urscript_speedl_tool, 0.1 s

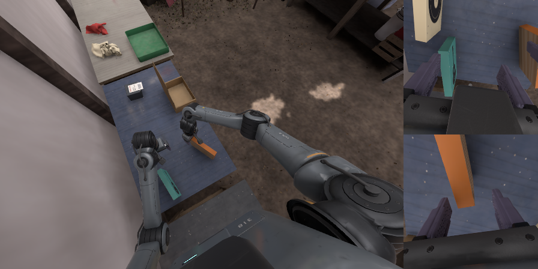R -67 831 280, 0 100 -1, -59 0 -81, 66. L -222 706 159, 0 100 0, 88 0 47, 94. Base. Camera 999, 0 94 35, 100 0 0

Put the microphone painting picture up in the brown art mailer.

speedl(in_tool([0.002, 0.007, 0.145, 0.07, -0.02, 0.00]), a=5) # right
rq_move(184) # right
speedl(in_tool([0.000, 0.000, 0.000, 0.00, 0.00, 0.00]), a=5) # left
rq_move(0) # left
set_base([0.000, 0.000, 0.00])
